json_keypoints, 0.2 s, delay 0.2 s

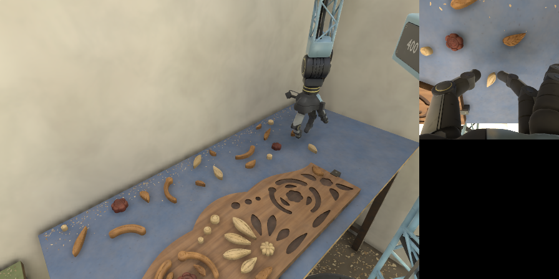R 228 -532 78, -1 -1 -100, -62 -78 2, 35, tips 0 -30 176, 30 122 159, 0 28 179, -30 122 159. Base. Camera 404 424 661, 19 -80 -56, -98 -21 -4
{"arm": {"points": [230.0, -530.9, 197.5, 245.2, -510.4, 77.1, 211.3, -553.4, 78.0], "thumb": [0.0, -30.2, 175.6], "index": [30.3, 122.5, 159.0], "middle": [0.0, 27.9, 178.6], "ring": [-30.3, 122.4, 159.1]}, "base": [0.0, 0.0, 0.000]}

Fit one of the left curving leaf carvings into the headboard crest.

{"arm": {"points": [241.0, -581.6, 196.7, 265.3, -577.3, 76.1, 211.3, -586.5, 77.3], "thumb": [0.0, -30.5, 175.7], "index": [30.3, 125.1, 156.4], "middle": [0.0, 27.4, 178.5], "ring": [-30.3, 125.9, 155.6]}}
